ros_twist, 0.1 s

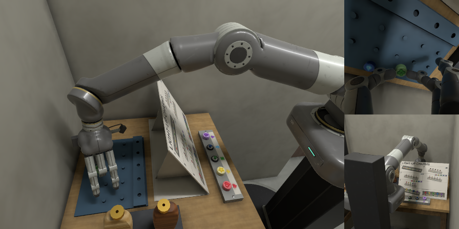R 815 79 877, 4 15 -99, -54 83 11, 22, tips 0 -25 158, 30 95 176, 0 21 160, -30 95 176. Base. Camera 559 452 1451, 2 -77 -64, -100 -6 4

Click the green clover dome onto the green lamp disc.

twist: {linear: {x: -0.039, y: -0.004, z: 0.113}, angular: {x: 0.00, y: 0.00, z: 0.00}}
gripper: {position: 0.007}
thumb: {thumb_x: 0.000, thumb_y: 0.000, thumb_z: 0.000}
index: {index_x: 0.000, index_y: 0.000, index_z: 0.000}
middle: {middle_x: 0.000, middle_y: 0.000, middle_z: 0.000}
ring: {ring_x: 0.000, ring_y: 0.000, ring_z: 0.000}
cmd_vel: {linear: {x: 0.000, y: 0.000}, angular: {z: 0.00}}
